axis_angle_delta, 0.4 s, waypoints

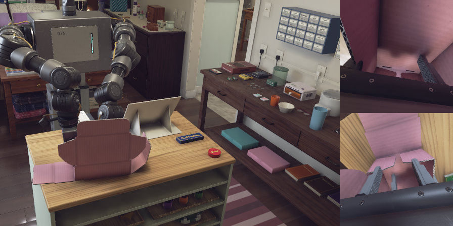R 644 -193 79, 2 6 -100, -98 21 -1, 63. L 632 -116 16, -4 -33 -94, 98 -18 3, 96. Base. Camera 1722 -448 771, -77 47 -43, 49 87 7

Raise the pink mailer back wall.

right position: -0.1 0.7 -1.5; rotation: -0.40 0.86 0.32 0.6; gripper: 6.7
left position: 0.0 0.2 -0.5; rotation: 0.31 0.66 -0.69 2.4; gripper: 9.6
base: 0.0 0.0 0.0
